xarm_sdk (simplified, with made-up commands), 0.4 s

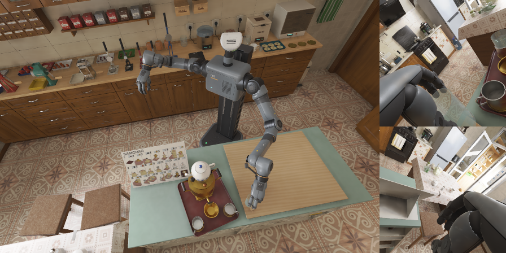R 502 -373 455, 18 3 -98, 97 17 18, 28, tips 17 25 123, 26 69 125, 6 69 124, -13 40 67. L 662 522 181, 20 7 -98, -93 -29 -21, 55, tips 17 -10 124, 27 -81 124, 6 -82 124, -13 -42 57. Base. Camera 1031 456 1238, -45 -40 -80, -59 81 -8
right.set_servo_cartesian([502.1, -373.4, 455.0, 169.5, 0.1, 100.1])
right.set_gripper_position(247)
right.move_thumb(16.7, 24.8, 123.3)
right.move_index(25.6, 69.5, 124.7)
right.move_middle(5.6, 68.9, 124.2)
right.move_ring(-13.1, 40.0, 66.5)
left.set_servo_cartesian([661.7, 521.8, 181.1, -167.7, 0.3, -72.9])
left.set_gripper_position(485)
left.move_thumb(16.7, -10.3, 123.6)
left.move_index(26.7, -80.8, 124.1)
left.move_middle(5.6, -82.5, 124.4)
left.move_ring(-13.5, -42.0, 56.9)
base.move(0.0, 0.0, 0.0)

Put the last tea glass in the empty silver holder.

right.set_servo_cartesian([502.3, -373.8, 454.9, 169.5, 0.0, 100.1])
right.set_gripper_position(245)
right.move_thumb(16.8, 24.9, 123.3)
right.move_index(25.5, 68.6, 124.3)
right.move_middle(5.6, 69.1, 124.2)
right.move_ring(-13.2, 40.0, 65.8)
left.set_servo_cartesian([739.6, 445.7, 176.0, -167.5, 0.0, -89.4])
left.set_gripper_position(356)
left.move_thumb(17.3, -22.0, 122.6)
left.move_index(26.7, -75.0, 123.7)
left.move_middle(5.6, -75.8, 123.5)
left.move_ring(-13.3, -41.6, 57.1)
